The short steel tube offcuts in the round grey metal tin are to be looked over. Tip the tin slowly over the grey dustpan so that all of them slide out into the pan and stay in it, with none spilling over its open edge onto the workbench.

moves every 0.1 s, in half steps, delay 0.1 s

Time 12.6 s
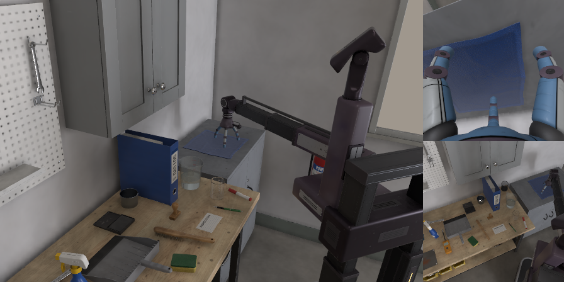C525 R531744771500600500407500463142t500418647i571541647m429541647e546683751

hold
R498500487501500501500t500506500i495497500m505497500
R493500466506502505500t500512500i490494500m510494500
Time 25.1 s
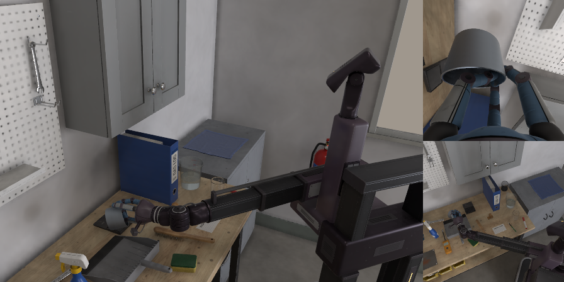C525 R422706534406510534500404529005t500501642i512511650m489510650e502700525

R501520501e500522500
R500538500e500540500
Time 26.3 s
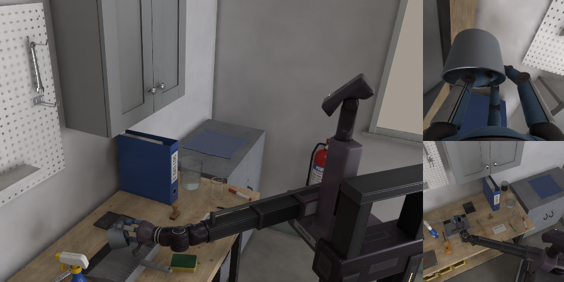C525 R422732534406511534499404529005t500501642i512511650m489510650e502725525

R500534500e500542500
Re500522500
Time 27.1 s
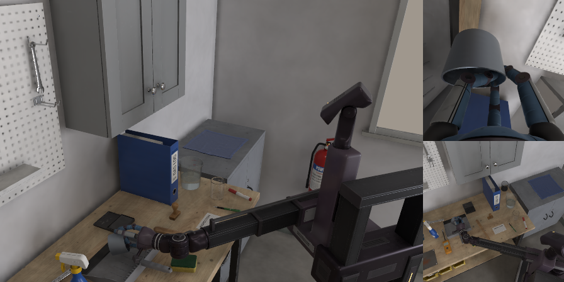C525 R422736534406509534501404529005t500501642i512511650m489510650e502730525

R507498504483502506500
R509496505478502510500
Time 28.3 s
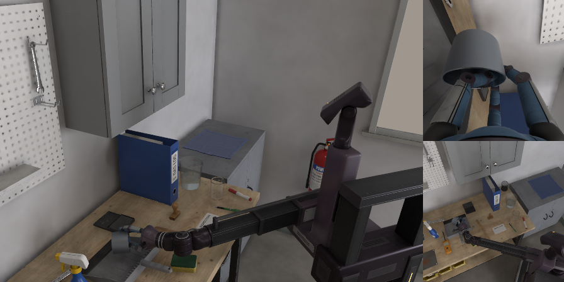C525 R425739537407514533515432571005t500501642i512511650m489510650e505730528

R509520508455508505500
R507518507456508506500
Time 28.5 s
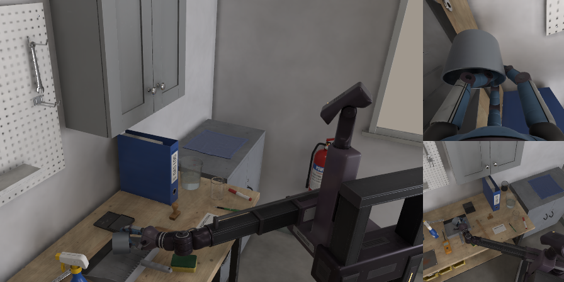C525 R426741538407517534518442579005t500501642i512511650m489510650e505730529

R507512507459506506500
R507508504465506509500
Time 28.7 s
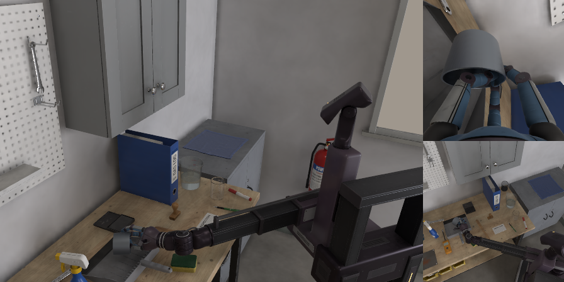C525 R426742539408519533521452585005t500501642i512511650m489510650e506730529

R507500504474506508500
R509492502481504509500
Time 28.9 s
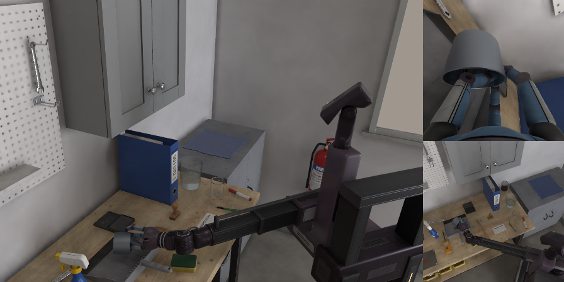C525 R427743539408520533523460589005t500501642i512511650m489510650e506730530

R507488501485504511500
R507484501488502513500
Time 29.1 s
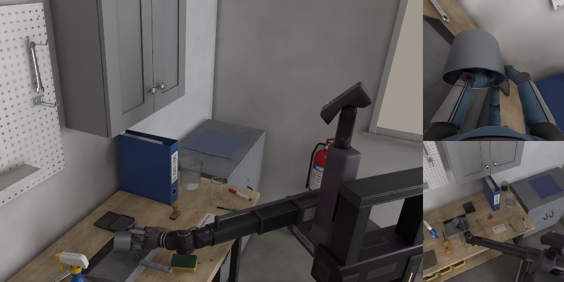C525 R428741539407518533526466590005t500501642i512511650m489510650e507730530

R507480501488502513500
R507476501491502516500
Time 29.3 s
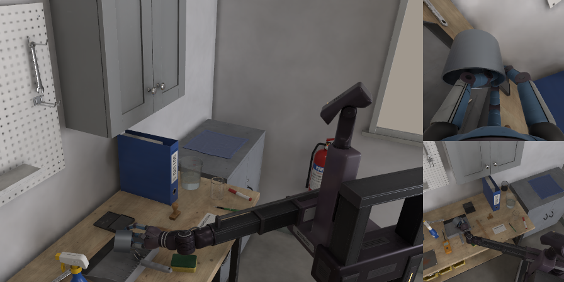C525 R428740539407515533528470591005t500501642i512511650m489510650e508730530

R509474502492502515500
R507472501495502517500
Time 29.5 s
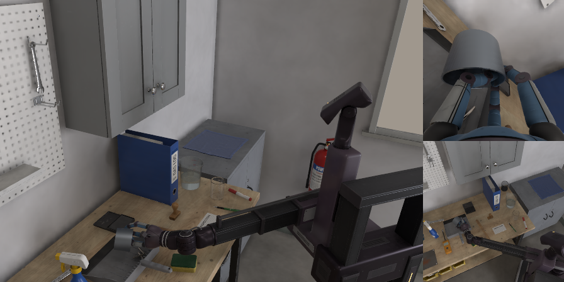C525 R429738539407512534529473592005t500501642i512511650m489510650e508730530

R507468501498500517500
R507468501499500516500
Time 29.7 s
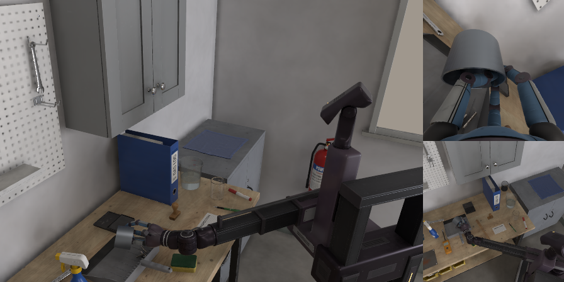C525 R429735539406508534531475592005t500501642i512511650m489510650e509730530

R506476500501500511500
hold
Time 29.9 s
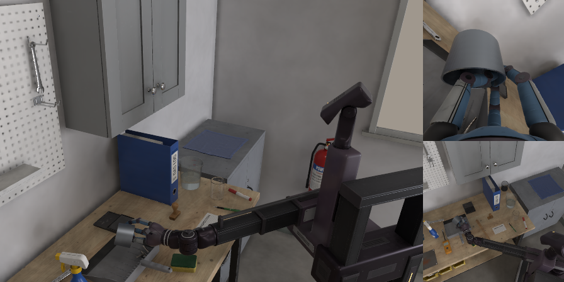C525 R430734539406505534531476592005t500501642i512511650m489510650e510730530

R503494500500500503500
hold
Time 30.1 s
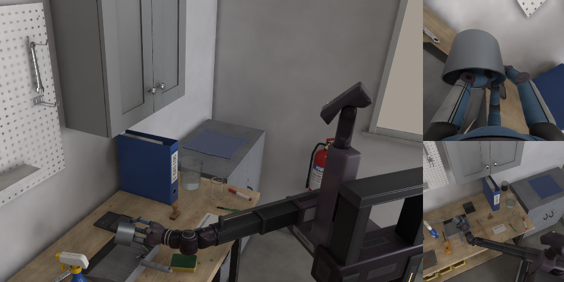C525 R430733539406504534532476592005t500501642i512511650m489510650e510730530

R501498501
hold
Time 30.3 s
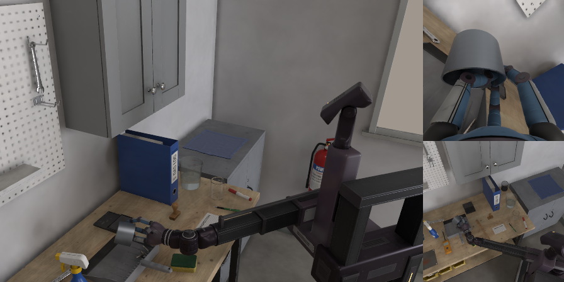C525 R430733539406504534532476592005t500501642i512511650m489510650e510730530

hold
hold
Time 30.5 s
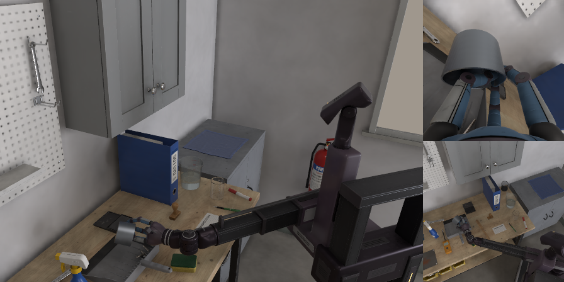C525 R430733539406504534532476592005t500501642i512511650m489510650e510730530

R499498501
hold
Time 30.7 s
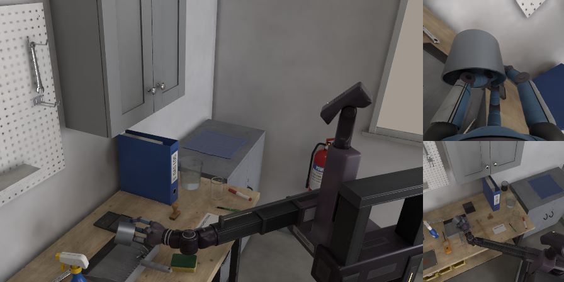C525 R430733539406504534532476592005t500501642i512511650m489510650e510730530

hold
R501496501
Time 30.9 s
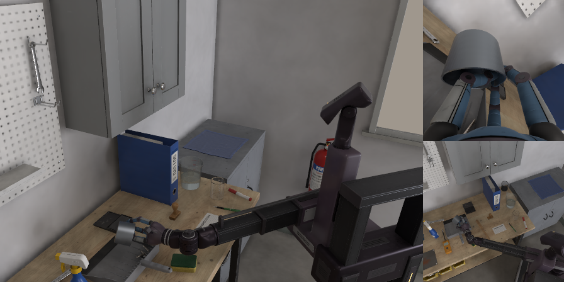C525 R430733540406504534532476592005t500501642i512511650m489510650e510730530

R501486501e500486500
R501468501e500468500
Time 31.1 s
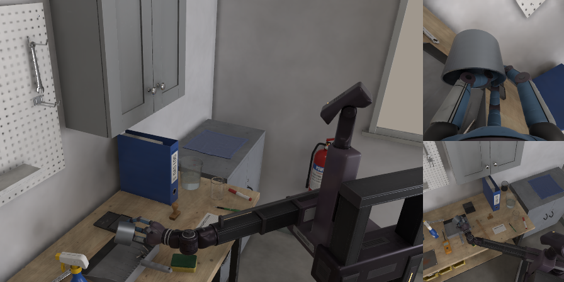C525 R430732540406504534532476592005t500501642i512511650m489510650e510730530

R500450500e499454499
R500434500e499444499
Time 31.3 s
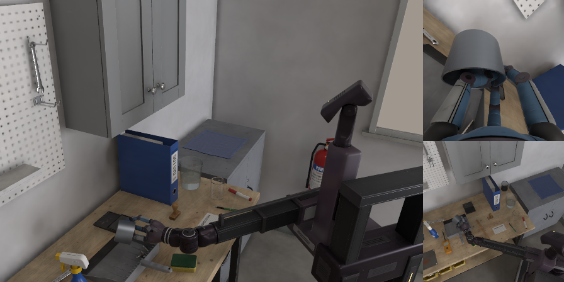C525 R430729540406504534532476592005t500501642i512511650m489510650e510726530

R500426500e499440499
R500426500e500440500
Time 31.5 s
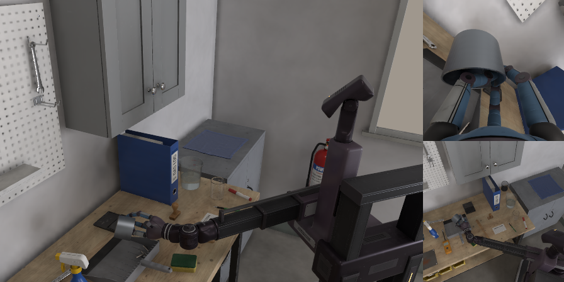C525 R430722540406503534532476592005t500501642i512511650m489510650e510721530

R500430500e500440500
R500434500e500440500
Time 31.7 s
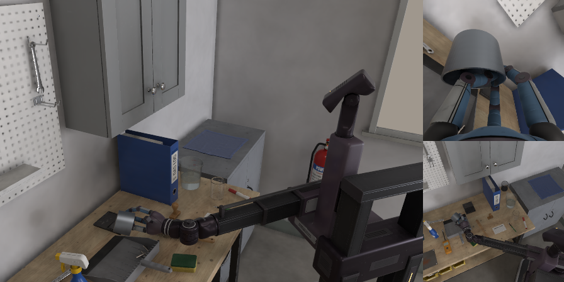C525 R430718540406502534532476592005t500501642i512511650m489510650e510716530

R500434500e500440500
R501436501e500440500
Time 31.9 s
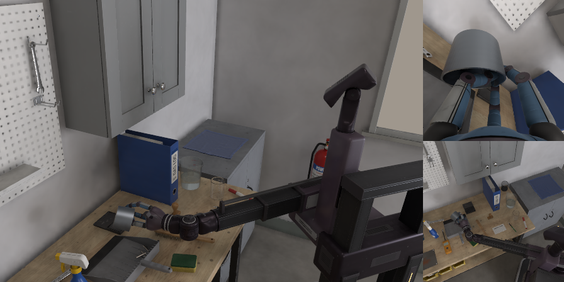C525 R430712540406502534532476592005t500501642i512511650m489510650e510711530

R501440501e500440500
R501452501e500444500
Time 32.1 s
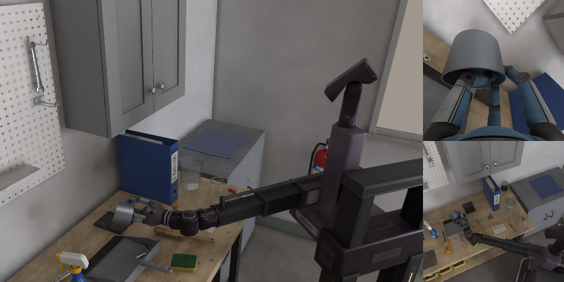C525 R430708540406503534532476592005t500501642i512511650m489510650e510706530

R500468500e499462499
hold
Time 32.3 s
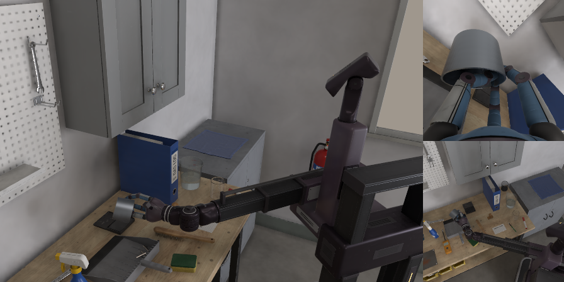C525 R430704540406504534532476592005t500501642i512511650m489510650e510702530

hold
R500500500
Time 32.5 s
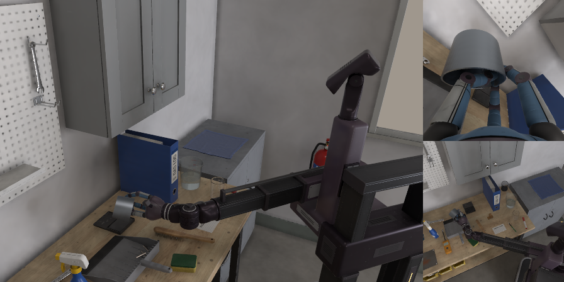C525 R430704540406504534532476592005t500501642i512511650m489510650e510702530

hold
hold
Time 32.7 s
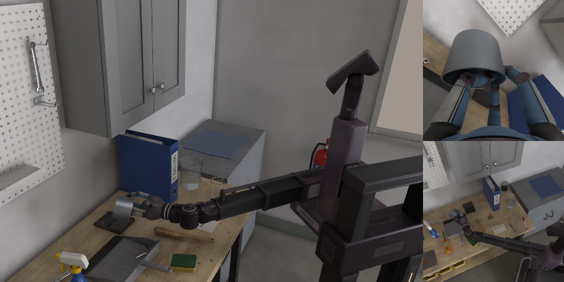C525 R430704540406504534532476592005t500501642i512511650m489510650e510702530

R500500500508500497500
R500500500521500492500
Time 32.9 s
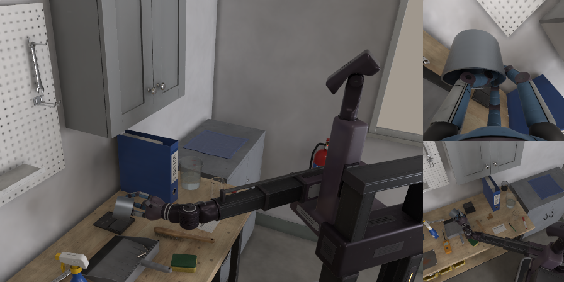C525 R430704540406504534532474591005t500501642i512511650m489510650e510702530

R501502501539498484500
R500504503554498479500
